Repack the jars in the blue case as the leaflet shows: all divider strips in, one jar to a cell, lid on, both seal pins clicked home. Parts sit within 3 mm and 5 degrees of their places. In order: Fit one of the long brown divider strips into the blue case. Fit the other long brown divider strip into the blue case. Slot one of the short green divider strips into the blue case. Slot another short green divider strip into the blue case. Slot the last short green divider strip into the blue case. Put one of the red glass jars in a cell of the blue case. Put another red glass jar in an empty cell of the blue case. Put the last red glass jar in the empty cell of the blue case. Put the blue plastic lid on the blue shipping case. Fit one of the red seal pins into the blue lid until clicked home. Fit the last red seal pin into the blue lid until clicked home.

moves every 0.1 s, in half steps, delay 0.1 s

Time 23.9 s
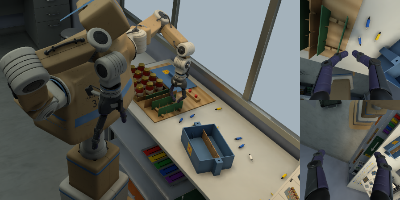C537 R484682444500600500552500585126t500426646i500574647e434616420 L554777626500600500578500437009t500513646i500488646e518678653

L438498592500538498500e405492520
L442502587500540498500
L449510574500538500500
L460524560502526500500
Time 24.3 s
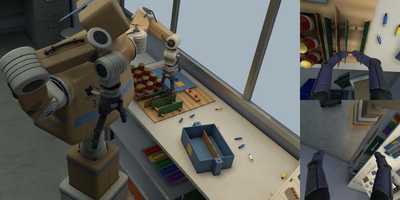C537 R484682444500600500552500585126t500426646i500574647e434616420 L542779644500600499557500418009t500513646i500488646e501675656

L473534543
L482524522
hold
hold
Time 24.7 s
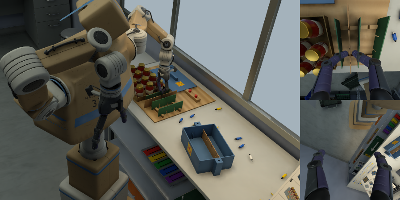C537 R484682444500600500552500585126t500426646i500574647e434616420 L539784650500600500554500416009t500513646i500488646e499676656

L498496500
L498500500e498508500
L498518500e504516499
L499536498e515526498
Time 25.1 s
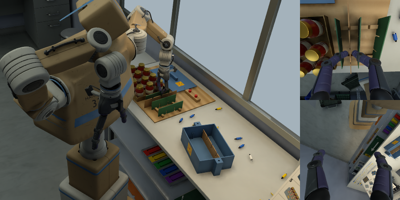C537 R484682444500600500552500585126t500426646i500574647e434616420 L539784650500600500554500416009t500513646i500488646e499677656

L500542498
L499534498
L498518500
hold
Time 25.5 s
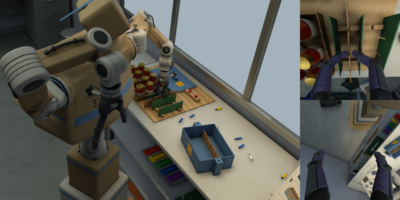C537 R484682444500600500552500585126t500426646i500574647e434616420 L539793650500600500554500416009t500513646i500488646e502681655

L496498499
Lt500494500i500505500
hold
Lt500494500
